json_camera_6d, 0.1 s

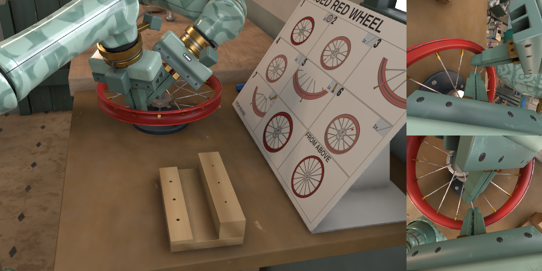R -118 -50 740, 8 65 75, 95 18 -26, 2. L -106 -72 768, -69 71 11, -71 -65 -27, 0. Base. Camera 406, 3 -86 -50
{"right": {"position": [-0.118, -0.050, 0.740], "rotation": [0.307, -0.736, 0.603, 0.948, 0.182, -0.261], "gripper": 0.002}, "left": {"position": [-0.106, -0.072, 0.768], "rotation": [0.124, 0.267, -0.956, -0.709, -0.650, -0.274], "gripper": 0.000}, "base": [0.000, 0.000, 0.000]}

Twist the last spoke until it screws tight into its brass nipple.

{"right": {"position": [-0.118, -0.049, 0.740], "rotation": [0.308, -0.735, 0.604, 0.948, 0.182, -0.261], "gripper": 0.000}, "left": {"position": [-0.106, -0.073, 0.767], "rotation": [0.123, 0.274, -0.954, -0.707, -0.650, -0.278], "gripper": 0.000}, "base": [0.000, 0.000, 0.000]}
